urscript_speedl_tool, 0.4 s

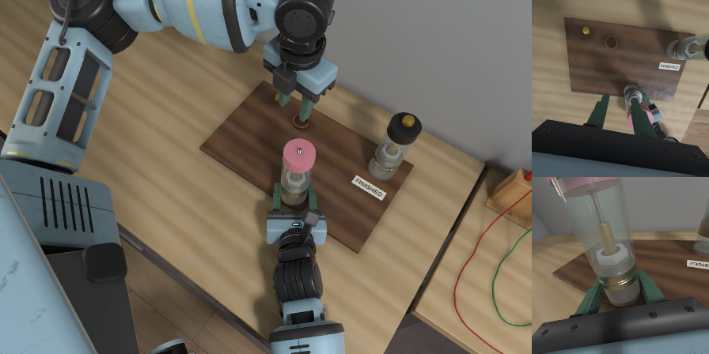R 62 737 353, 1 27 96, 100 0 -1, 57. L 54 556 431, 0 100 0, 73 -1 -68, 38. Base. Camera 774, 0 89 46, 100 -1 0

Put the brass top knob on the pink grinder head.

speedl(in_tool([0.000, 0.000, 0.000, 0.00, 0.00, 0.00]), a=5) # right
rq_move(148) # right
speedl(in_tool([0.165, -0.171, 0.066, 0.01, 0.00, -1.68]), a=5) # left
rq_move(168) # left
set_base([0.000, 0.000, 0.000])
